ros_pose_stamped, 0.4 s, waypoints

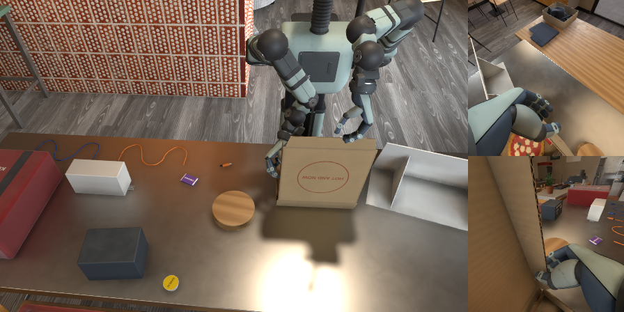R 496 -132 156, 67 28 -69, 19 -96 -21, 0, tips 14 35 104, 20 47 105, 6 47 104, -8 36 47. L 573 16 408, 28 -65 -71, -26 -76 59, 20, tips 13 -23 104, 18 -56 105, 3 -56 105, -10 -56 102. Base. Camera 1267 -195 1016, -70 -8 -71, -8 100 -4
right_pose: {position: {x: 0.4959, y: -0.1315, z: 0.1563}, orientation: {x: -0.917, y: -0.049, z: -0.374, w: 0.133}}
right_gripper: {position: 0.0000}
right_thumb: {thumb_x: 0.0137, thumb_y: 0.0350, thumb_z: 0.1043}
right_index: {index_x: 0.0202, index_y: 0.0469, index_z: 0.1053}
right_middle: {middle_x: 0.0056, middle_y: 0.0471, middle_z: 0.1042}
right_ring: {ring_x: -0.0083, ring_y: 0.0364, ring_z: 0.0466}
left_pose: {position: {x: 0.5735, y: 0.0163, z: 0.4084}, orientation: {x: 0.921, y: -0.076, z: 0.180, w: 0.336}}
left_gripper: {position: 0.0203}
left_thumb: {thumb_x: 0.0130, thumb_y: -0.0229, thumb_z: 0.1043}
left_index: {index_x: 0.0178, index_y: -0.0561, index_z: 0.1053}
left_middle: {middle_x: 0.0031, middle_y: -0.0555, middle_z: 0.1051}
left_ring: {ring_x: -0.0101, ring_y: -0.0564, ring_z: 0.1022}
base: {forward: 0.0000, left: 0.0000, turn_left: 0.000}

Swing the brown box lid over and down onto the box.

right_pose: {position: {x: 0.4952, y: -0.1311, z: 0.1523}, orientation: {x: -0.918, y: -0.048, z: -0.370, w: 0.132}}
right_gripper: {position: 0.0003}
right_thumb: {thumb_x: 0.0123, thumb_y: 0.0439, thumb_z: 0.1011}
right_index: {index_x: 0.0189, index_y: 0.0413, index_z: 0.1034}
right_middle: {middle_x: 0.0052, middle_y: 0.0440, middle_z: 0.1030}
right_ring: {ring_x: -0.0082, ring_y: 0.0357, ring_z: 0.0472}
left_pose: {position: {x: 0.6058, y: 0.0162, z: 0.3679}, orientation: {x: 0.922, y: -0.071, z: 0.181, w: 0.335}}
left_gripper: {position: 0.0205}
left_thumb: {thumb_x: 0.0130, thumb_y: -0.0222, thumb_z: 0.1043}
left_index: {index_x: 0.0178, index_y: -0.0567, index_z: 0.1052}
left_middle: {middle_x: 0.0031, middle_y: -0.0562, middle_z: 0.1058}
left_ring: {ring_x: -0.0101, ring_y: -0.0562, ring_z: 0.1022}
